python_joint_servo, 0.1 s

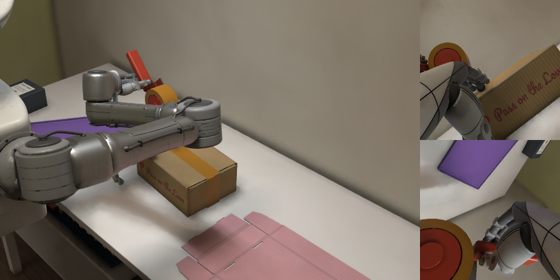R joints 83 16 -88 111 8 -75 -10, 592 205 271, 99 -3 -15, -4 90 -44, 18, tips 15 30 134, 24 62 134, 7 67 136, -10 73 132. L joints 13 39 -69 129 -49 -68 79, 474 84 86, 63 -13 -77, -75 15 -64, 104, tips 8 15 130, 25 -118 132, 7 -118 132, -11 -119 128. Torso joints 725. Base. Camera -207 -1058 1046, 54 64 -55, 77 -64 1
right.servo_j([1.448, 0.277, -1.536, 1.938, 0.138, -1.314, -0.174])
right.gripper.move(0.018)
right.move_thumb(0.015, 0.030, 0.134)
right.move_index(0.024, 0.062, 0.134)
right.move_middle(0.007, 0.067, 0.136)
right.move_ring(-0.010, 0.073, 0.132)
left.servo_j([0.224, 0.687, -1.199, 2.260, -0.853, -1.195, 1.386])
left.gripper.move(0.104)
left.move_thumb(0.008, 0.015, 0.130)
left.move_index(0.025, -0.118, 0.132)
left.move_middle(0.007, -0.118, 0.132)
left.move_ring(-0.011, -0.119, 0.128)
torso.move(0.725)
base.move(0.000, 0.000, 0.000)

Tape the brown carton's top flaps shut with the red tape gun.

right.servo_j([1.451, 0.192, -1.526, 1.837, 0.123, -1.286, -0.147])
right.gripper.move(0.002)
right.move_thumb(0.020, 0.071, 0.116)
right.move_index(0.023, 0.055, 0.132)
right.move_middle(0.005, 0.056, 0.131)
right.move_ring(-0.011, 0.060, 0.127)
left.servo_j([0.245, 0.640, -1.210, 2.240, -0.842, -1.216, 1.362])
left.move_thumb(0.008, 0.015, 0.131)
left.move_index(0.025, -0.117, 0.132)
left.move_middle(0.007, -0.117, 0.133)
left.move_ring(-0.011, -0.118, 0.128)
